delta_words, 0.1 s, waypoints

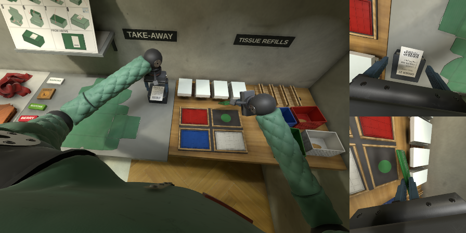R 328 640 487, -3 76 64, -15 -64 75, 8. L -102 682 614, 0 100 0, -100 0 10, 100. Base. Camera 825, 0 85 53, 100 0 0

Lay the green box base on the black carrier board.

R left 16 down 55 near 6 tipaway 5 cw 10 tipleft 4 close 3 L right 1 tipaway 0 B500500500
